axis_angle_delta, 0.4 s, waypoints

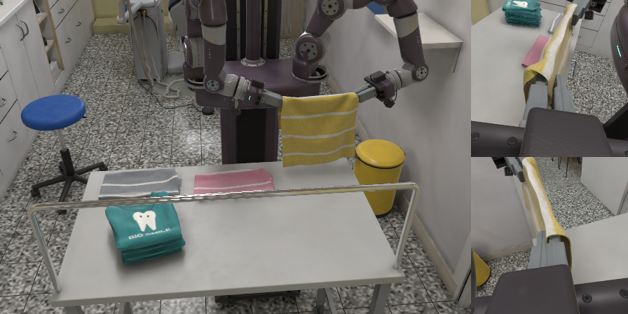R 274 55 1045, 21 93 -30, 98 -21 6, 2. L 275 269 1046, 19 -94 -29, -98 -19 -5, 10. Base. Camera 1493 -202 1696, -82 7 -57, 9 100 -1

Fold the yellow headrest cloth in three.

right position: 0.8 -0.6 -1.1; rotation: -0.99 -0.04 -0.16 0.2; gripper: 0.0
left position: 0.7 -0.3 -1.1; rotation: 0.99 -0.03 0.11 0.2; gripper: 0.6
base: 0.0 0.0 0.0
